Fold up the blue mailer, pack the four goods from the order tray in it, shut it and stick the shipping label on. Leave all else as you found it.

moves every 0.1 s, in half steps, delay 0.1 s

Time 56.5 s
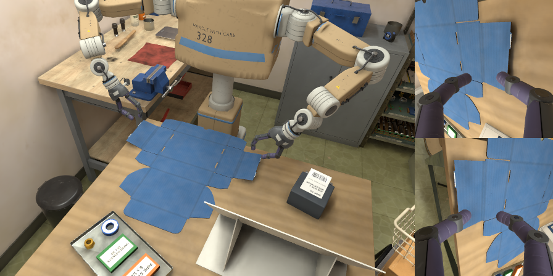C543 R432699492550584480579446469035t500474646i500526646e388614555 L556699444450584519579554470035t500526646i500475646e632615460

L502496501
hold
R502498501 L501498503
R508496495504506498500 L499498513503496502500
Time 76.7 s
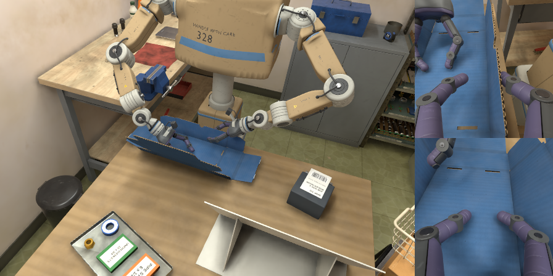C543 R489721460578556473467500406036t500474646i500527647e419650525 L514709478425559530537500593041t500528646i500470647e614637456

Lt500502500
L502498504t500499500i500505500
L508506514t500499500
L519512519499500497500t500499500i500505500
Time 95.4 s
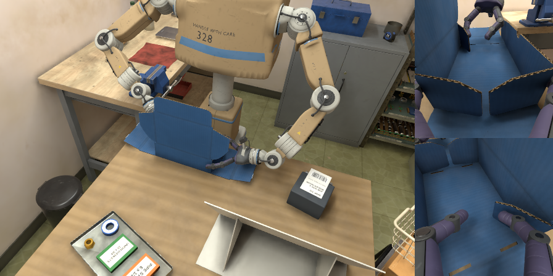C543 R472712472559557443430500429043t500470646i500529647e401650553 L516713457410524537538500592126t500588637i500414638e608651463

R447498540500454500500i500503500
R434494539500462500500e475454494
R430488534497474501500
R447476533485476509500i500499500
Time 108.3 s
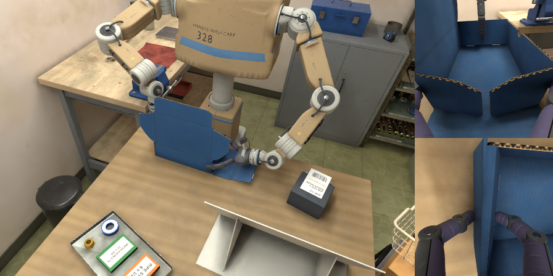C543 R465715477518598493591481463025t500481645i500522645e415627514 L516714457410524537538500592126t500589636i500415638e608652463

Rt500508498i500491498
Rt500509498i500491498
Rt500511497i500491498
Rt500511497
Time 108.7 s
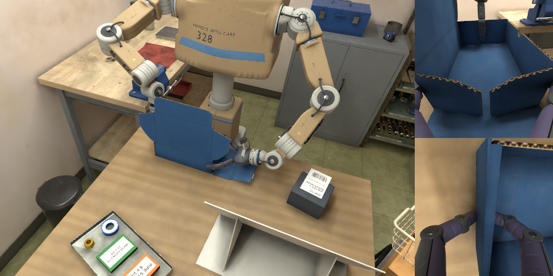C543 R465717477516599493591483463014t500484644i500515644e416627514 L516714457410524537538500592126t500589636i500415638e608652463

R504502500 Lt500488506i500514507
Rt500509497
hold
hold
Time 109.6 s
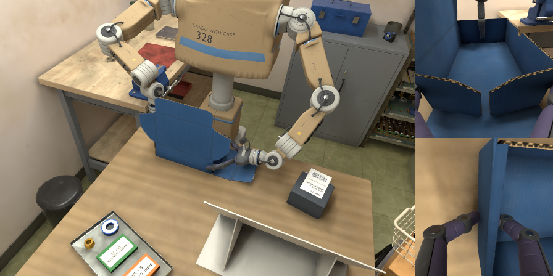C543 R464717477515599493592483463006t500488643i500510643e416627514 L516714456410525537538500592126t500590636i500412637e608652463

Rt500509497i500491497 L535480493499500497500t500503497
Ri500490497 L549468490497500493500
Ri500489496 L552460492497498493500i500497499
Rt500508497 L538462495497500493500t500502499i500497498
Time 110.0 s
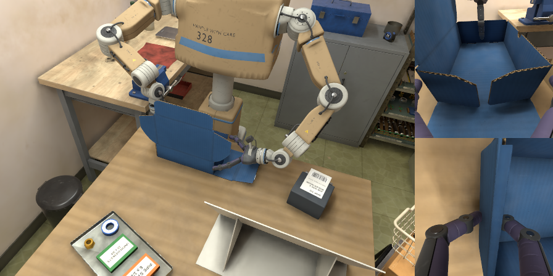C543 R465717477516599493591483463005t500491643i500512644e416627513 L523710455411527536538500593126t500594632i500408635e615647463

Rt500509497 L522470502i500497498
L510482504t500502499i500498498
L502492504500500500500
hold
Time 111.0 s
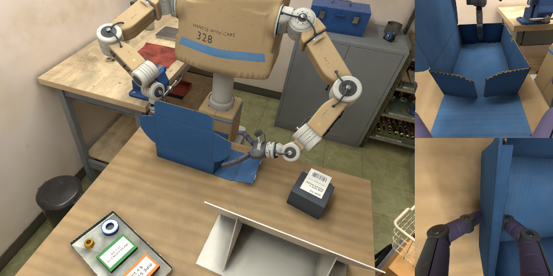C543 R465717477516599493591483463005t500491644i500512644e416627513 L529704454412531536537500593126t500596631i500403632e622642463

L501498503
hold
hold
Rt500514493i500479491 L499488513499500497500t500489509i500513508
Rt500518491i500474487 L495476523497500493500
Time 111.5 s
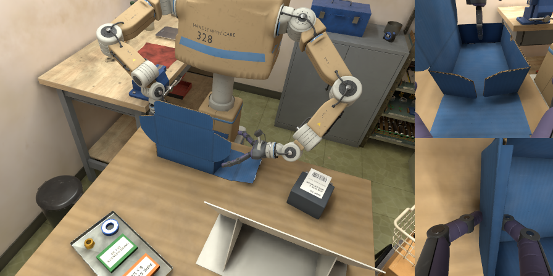C543 R465717477516599493591483463004t500491644i500512644e416627513 L529705454412531536537500593126t500596631i500403632e623642463

Rt500519490i500473486 L484464537495500490500t500488509i500511508
L470460548494500487500t500488508i500512508
R500500504 L449466548495500485500t500489507i500511507e491482485
R497500505 L426474543495500485500t500490505i500514506
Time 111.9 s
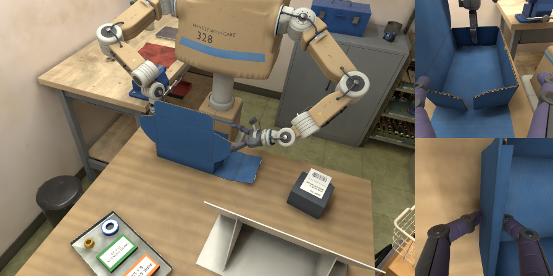C543 R465717477516599493591483463003t500492644i500512644e416627514 L525698462414539534537500593126t500580643i500418642e627638464

L413484538495502485500t500491502i500514503
L410490531494500487500t500493500i500511501
L403494527495500490500t500495500i500512500
L404494523496500491500t500496500i500511500
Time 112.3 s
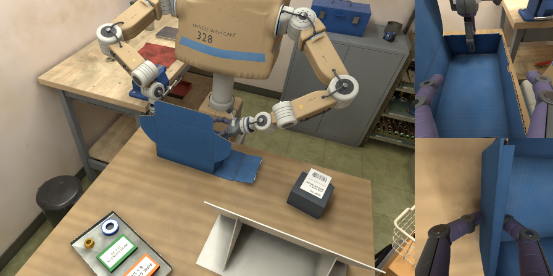C543 R465717477516598493591483463003t500493644i500512645e416627514 L509696469419548533537500593120t500570646i500433647e617639458

L404498523497500493500t500491500i500511500
L404500525496500495500t500491500i500505500e404510488
L407500525498498496500t500491500i500504500e407508494
L410502527t500493500e411510503
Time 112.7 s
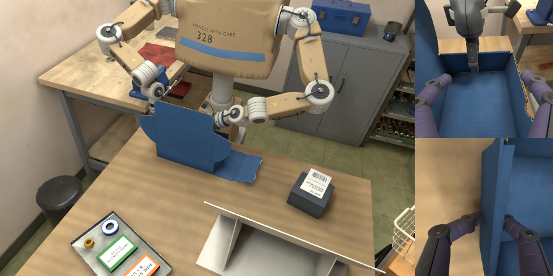C543 R465717477516598493591483463003t500493644i500512645e416627514 L486696474421553532538500593098t500559647i500445647e597642454

L422506527t500499501i500510501
L436508524t500501500i500501500
L456510518t500498499
L478508510t500492500i500509500
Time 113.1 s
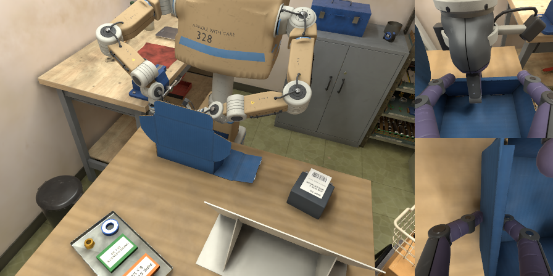C543 R465717477516598493591483463003t500493644i500512645e416627514 L471698478422553532537499593089t500557647i500451647e580645456

L492504505t500497499i500498499
Li500497500
hold
Li500497500
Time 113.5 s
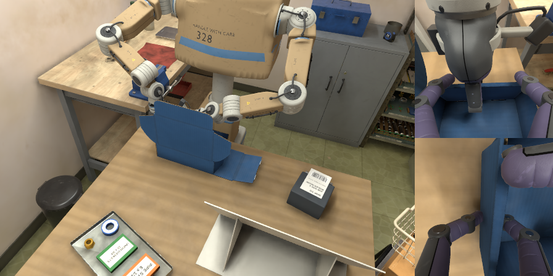C543 R465717477516598493591483463003t500493644i500512645e416627514 L468699479421553532537500593085t500552646i500450647e577646458

Lt500501500
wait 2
L503498502
hold
Ri500472485
L502496501
hold
Rt500513494i500478490 L503500499
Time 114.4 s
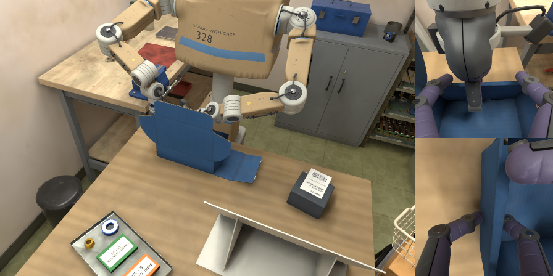C543 R465717477516598493591483463003t500493644i500512645e416627514 L468699479421553532537500593090t500554646i500447647e577646457

Rt500509496i500484493 L508508498
R501500503t500506497i500488495 L511514497
R502502501t500505498i500490496 L508516498
R504502500500500500500t500503499i500492498 L504518500
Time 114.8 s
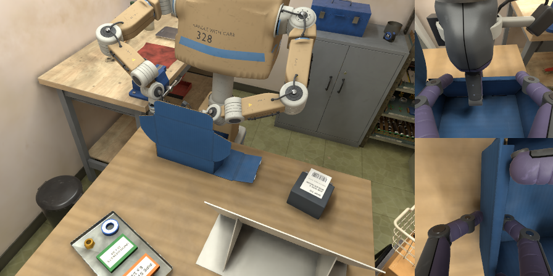C543 R465717477516598493591483463004t500492644i500513645e416627514 L469701478421553531537500593090t500554646i500447647e578646458

R506500499t500503499i500494498 L506520501
Rt500503499i500496499 L506524501
R506502499t500503499i500497499 L506526501500498496500
Rt500502499 Li500499500
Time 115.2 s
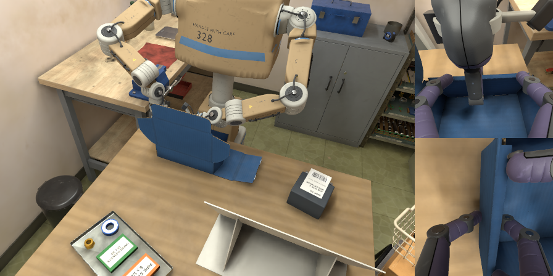C543 R465717477516599493592483463006t500490644i500512645e417627513 L469702478420551532538502593090t500554646i500448646e578648458

R506500499501500498500i500498499 L505524503t500499501
Rt500502500
Ri500499500
Lt500498501
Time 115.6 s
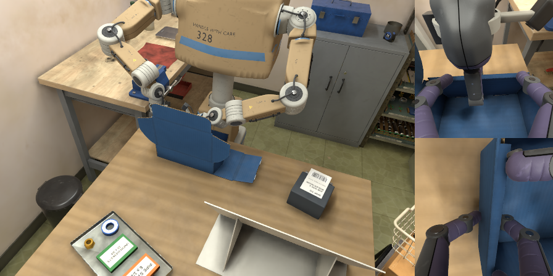C543 R465717477516599494592483464007t500489645i500512645e417627513 L469703478420551532538501592090t500554646i500448646e578648459

hold
hold
Li500499501
hold
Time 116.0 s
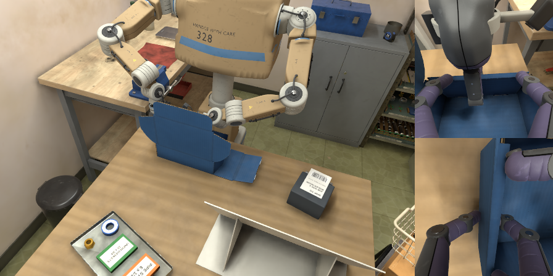C543 R465717477516599494592483464007t500489645i500512646e417627513 L469703478420551532538501592090t500554646i500447646e578648459

hold
R502498501500500500500 Li500498501
hold
R502498501 Lt500498501
hold
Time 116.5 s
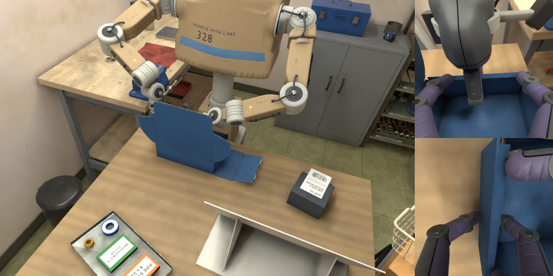C543 R465717477516599494592483464007t500489645i500513646e417627513 L470703478420551532538502592090t500554646i500447647e578648459

R499498502500500500500t500503499
Lt500498500
R502498501t500504498i500497499
R502498501t500504499
R499498502 Lt500497500
hold
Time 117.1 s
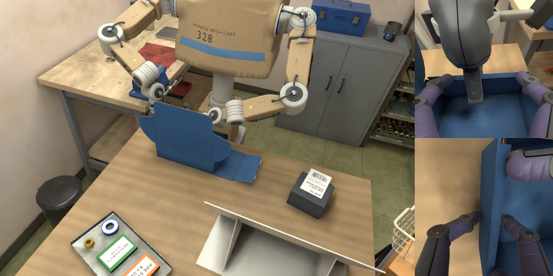C543 R465717477515599494592484464007t500490645i500513646e417627513 L470703478420551532538502593090t500554646i500447647e578648459

hold
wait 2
R504498500t500502499i500498499 L504516500t500487500i500511500
R506500499498500499500t500499500i500499500 L506508501
R506500499t500498500i500502500 L513492498
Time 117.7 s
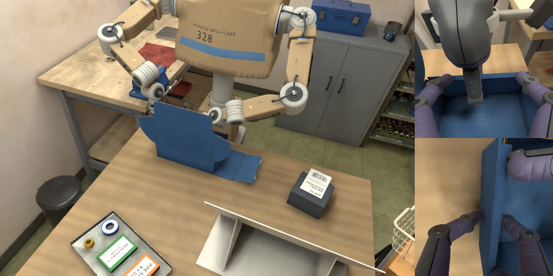C543 R465717477515599494592484464007t500490645i500513646e417627513 L470703478420551531538502593089t500553646i500447647e579648459

R504498500t500496500i500505500 L524476496t500492500i500512500
Rt500488500i500512500 L547460485i500512500
Rt500474500i500523500 L572462474501500498500t500510500i500512500
R502492504t500467500i500532500 L589470466499500494500t500502500i500507499e575464481
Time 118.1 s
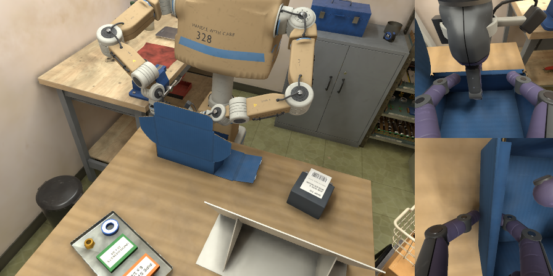C543 R465717476516599494592483464016t500485645i500518646e417627513 L475699476421553531537500593064t500540646i500460647e584646456

R501484503t500473500i500526500 L594480462498500492500t500493499i500513498e576458484
R499460502499502497500 L597488461497502489500t500489500i500504500
R501434503500506493500t500494500 L599492458496502488500t500488500
R501412506500514488500 L599492458494502487500t500496500i500505500
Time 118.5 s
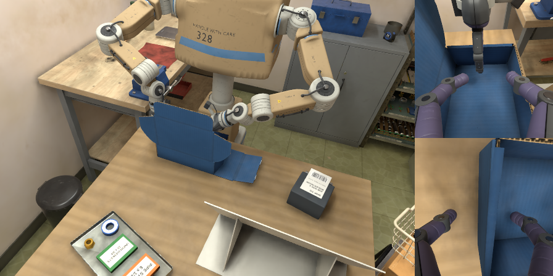C543 R466713476517598493591482464080t500452646i500547646e416625513 L495695468424558530536500593049t500538646i500472646e601638453

R503406507502524485500 L599492458494500487500t500496500i500499500
R510422504506538483500 L598496460495500485500t500497499i500504499
R516446501510548480500 L599502458496502483500t500498500i500497500e550458507
R522474495514554478500 L599508458494502482500e542460507
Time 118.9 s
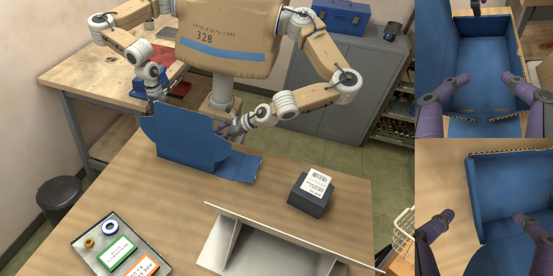C543 R467695477525596491581474448083t500450646i500549646e410618517 L516694458430566527536501593042t500532646i500473646e616630455

R526492492516556477500 L598512460494500482500e539468510
R528500494516556477500 L597514461494500482500i500498501
R528500494516558477500 L597516461493500484500
R529502492516558477500e499526509 L594522462496498491500
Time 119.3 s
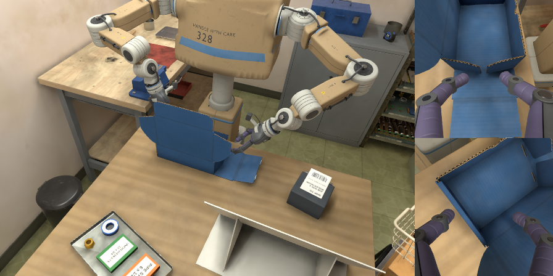C543 R472692475536593489549471418083t500450646i500549646e408621519 L537697449439575524536500593043t500531646i500471646e626623457

R529506492516556477500e499524509 L592534465502496501500
R531514491519556477500 L586548471506492513500
R532522490520554475500 L574558475506490520500
R532528490523552474500 L554564484505490519500
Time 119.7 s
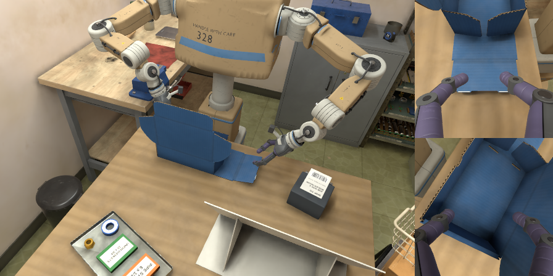C543 R478693473544588484511477403083t500450646i500550646e409627520 L555703442439576522534500594044t500531646i500470647e633623462

R531534488521548473500 L530562493503494514500
R528548489516540477500 L506552501
R522560490511526483500 L489536507
R519570493504514490500 L485518509
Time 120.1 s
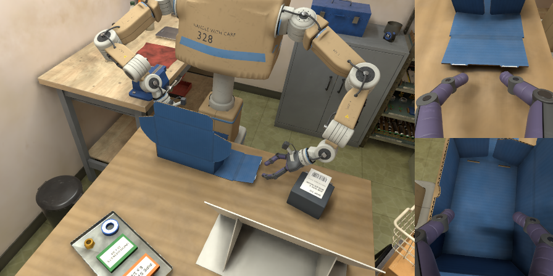C543 R486701470553582480472495404083t500450646i500550646e412638523 L565716438429567522529500596044t500531646i500470647e632631464

R514574497499506494500 L486508508
R507560500 L492500505
R501542503
R498526503498498499500 L498496503
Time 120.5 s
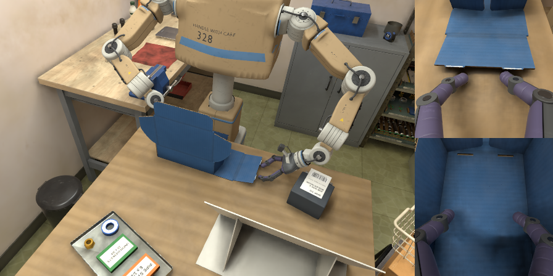C543 R490716468557579478463501407083t500450646i500550646e417647525 L562720439429567522529500596044t500531646i500470647e630633464

R498512503
hold
Ri500501501
hold
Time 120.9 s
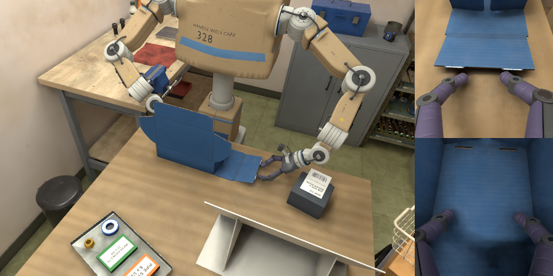C543 R490720467558578477463500407084t500450646i500550646e417649525 L562720439429567521529500596044t500531646i500470647e630633464

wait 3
R498504503502500501500
Ri500501501 L496496502
hold
hold
Ri500502501
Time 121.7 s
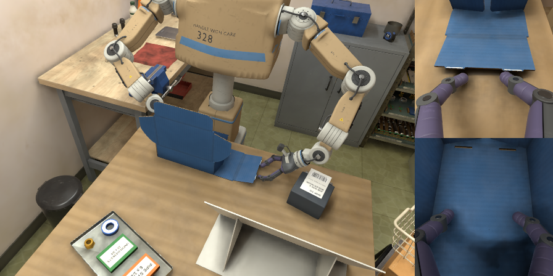C543 R490720467557579477463499407084t500449646i500549647e417649525 L561720439429567521529500596044t500531646i500470647e630633463

R500504504
Rt500501501 L495498504
L490498508
Ri500503500 L482496510
L474492512
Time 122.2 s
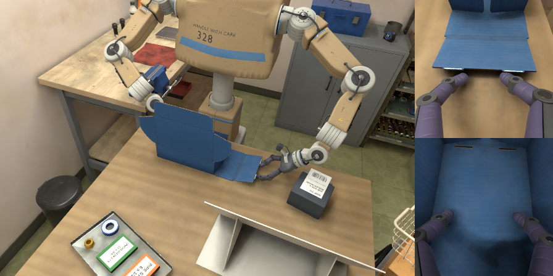C543 R489720467557579477463499407084t500449646i500549647e417649525 L561720440429567521529500596044t500531646i500470647e630633463

L470482514500498500500
L473470514
Ri500503500 L475464513t500500501e505482496
L474464512
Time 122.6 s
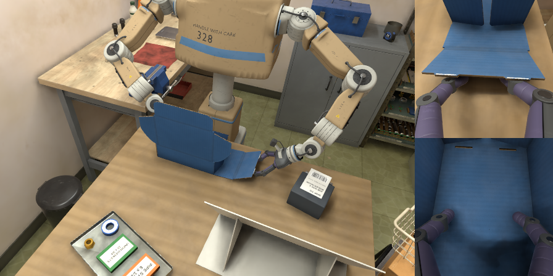C543 R490720467557579477463500407084t500450647i500549647e417648525 L555717442429567521528500596044t500531646i500470647e631633464

Rt500500499i500503500 L470464514
L467464515
L464460516500502500500
L461458518497502501500
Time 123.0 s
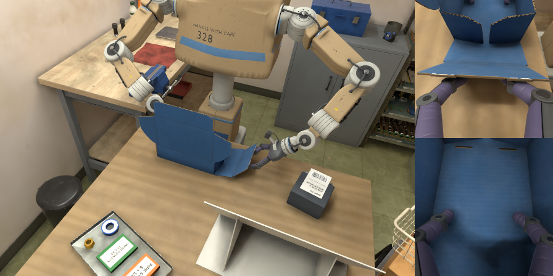C543 R490720467557579477463499407084t500450646i500550646e417648525 L548709445429567521528500596044t500530647i500470647e632629463

Ri500503500 L459458517493506503500
L461462518485514505500
L466470517476522509500t500501500
L474482515468530513500t500501499
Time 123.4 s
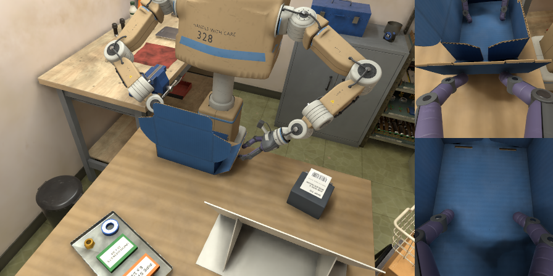C543 R490720467557579477463499407084t500450646i500550646e417648525 L541702448429567521533506594043t500530647i500470647e631627462

Rt500500501 L481492512463536515500
Ri500504501 L485496512459538517500
L485498512459540517500
L486500510458540514500
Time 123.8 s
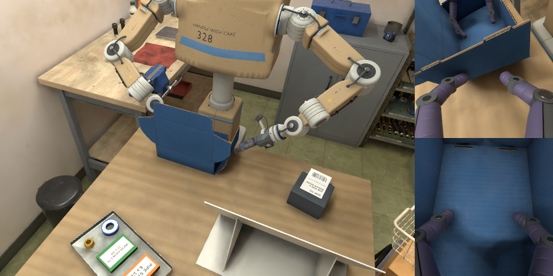C543 R490720467557579477463500407084t500450646i500550646e418648525 L537700450427565521555538574045t500531646i500470647e631627462

L483500508457538513500
L481500507457538513500i500501499e486496489
L480502509457538513500e484496488
Ri500504500 L479502508457538513500
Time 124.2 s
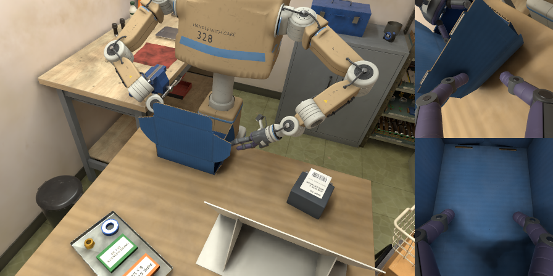C543 R490720467557579477463500407084t500450646i500550647e417648525 L533700451426564522567563541044t500531646i500471646e629627460

L475502510457538513500i500499500
L469502512457538513500
L465504514461538506500i500498501
L461506513466538498500
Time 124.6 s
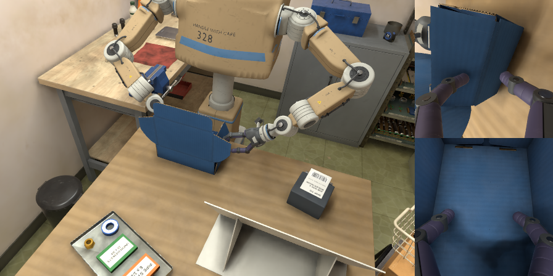C543 R490720467557579477463500407084t500450646i500550647e417648525 L528701453426564522566576499043t500531646i500471646e625628458

Rt500499500 L459508512473530486500
Rt500499499 L462510512478520470500
L472508511483510463500i500496501
L484504507487504468500i500497501
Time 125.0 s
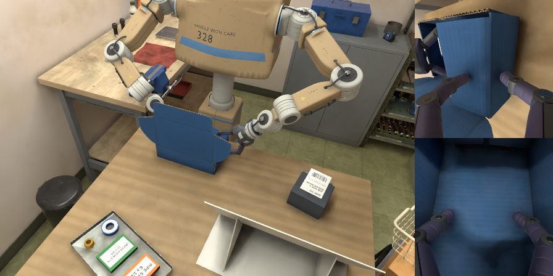C543 R490720467557579477463499407084t500449646i500550647e417648525 L521704455440577523572564472043t500531646i500471646e613626452

L493502503491500480500i500498501
L499500502496498491500
Ri500505500 Li500499501
Rt500500501 Li500500501
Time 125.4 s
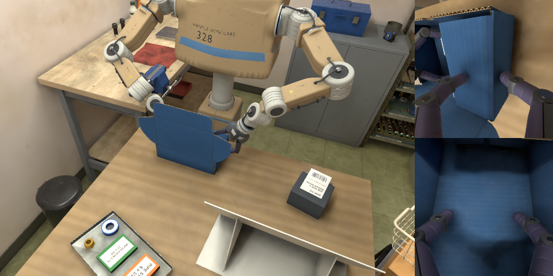C543 R490720467557579477463499407084t500449645i500550647e417649525 L520704455450584519578554469046t500531646i500468647e605623449

hold
Rt500500501 L498500503499500497500t500496501i500505500
L498504503497500493500i500506499
L498508503496500488500t500496500i500506499e468488492
L498512503494500480500t500500499i500506500
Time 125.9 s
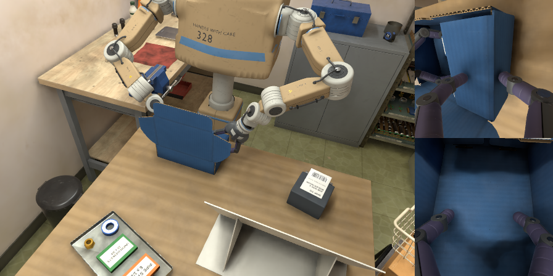C543 R490720468558579477463500407084t500449646i500550647e417648525 L519705455451585519579553469044t500529646i500469647e603623449

L498514503491500476500t500496499i500507498
L499516502490500475500t500494499i500510498
L501516503490500478500
L501518503493500481500t500495499i500509498
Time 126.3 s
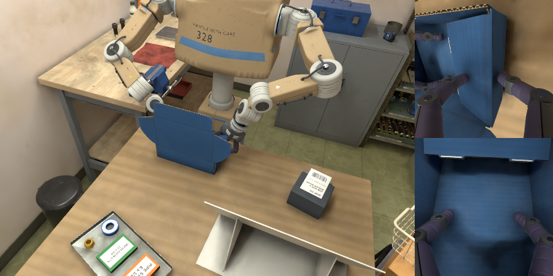C543 R490720468558578477463500407084t500449646i500550647e418648525 L519708455465593514586537466037t500526645i500472647e593620447

L502520501493500484500t500496499
L502520501494500487500t500496500i500507499
Rt500500499 L503522502494500487500t500497500
L503524502496500488500t500497500
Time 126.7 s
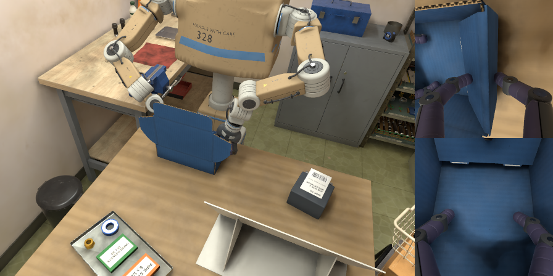C543 R490720468558578477463500407084t500450646i500550647e418648525 L520712455476597509590525464027t500521645i500477645e585620447

L503520502496500491500t500495499i500507499
L503514502t500494498i500509498
L503510502499500497500t500494499i500510498
Lt500494498i500509498
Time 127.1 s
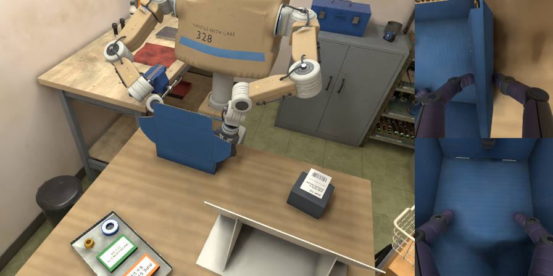C543 R490720468557578477463499407084t500450645i500550647e418649525 L520716455483598506591518464020t500518644i500481645e580621448

Rt500500501 Lt500493498i500511497
Lt500492498i500512497
Ri500504500 Li500514496
R499496502 Lt500491497i500515496
